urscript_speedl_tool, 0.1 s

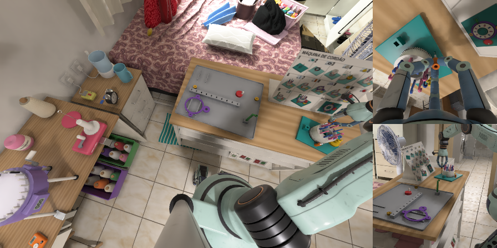R 790 614 259, 1 100 2, 100 -1 -2, 11, tips 0 -12 146, 13 7 146, -13 7 146. Base. Camera 704, 0 93 36, 100 0 0

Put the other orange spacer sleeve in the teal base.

speedl(in_tool([-0.006, 0.005, 0.035, 0.00, 0.00, 0.00]), a=5)
rq_move(255)
set_thumb([0.000, 0.000, 0.000])
set_index([0.000, 0.000, 0.000])
set_middle([0.000, 0.000, 0.000])
set_base([0.000, 0.000, 0.00])
